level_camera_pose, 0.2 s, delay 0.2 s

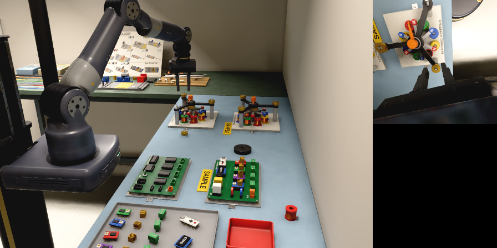R -25 419 1480, 0 100 -1, -100 0 2, 34. Base. Camera 540, -1 37 93, 100 3 0
R494605620500600499400500502034 B500500500

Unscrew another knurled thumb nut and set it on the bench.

R494612623501600500401501516034
